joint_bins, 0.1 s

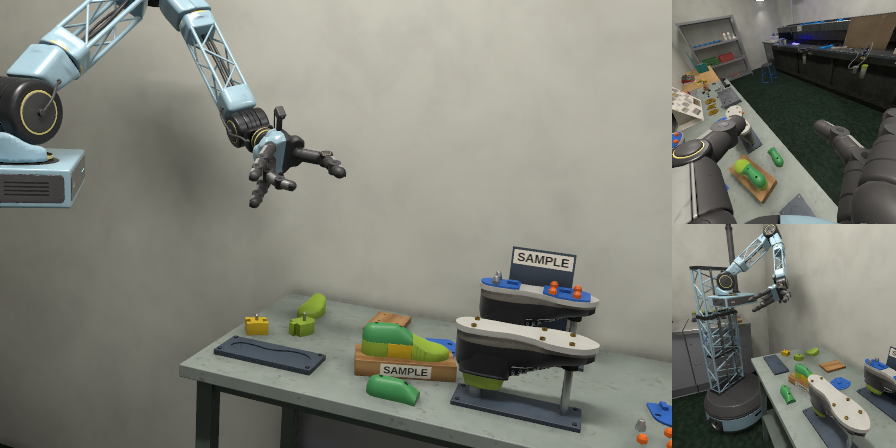R joints -48 46 -53 129 89 -36 87, 646 -215 424, 35 -90 -28, -93 -30 -20, 93, tips 0 -65 176, 30 124 157, 0 52 178, -30 124 157. Torso joints 679. Camera 316 -1562 629, 27 94 -21, 96 -26 7

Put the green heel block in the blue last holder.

136 129 141 118 154 117 110 126 128 130 128 128 128 128 128 125 128 128 128 128 128
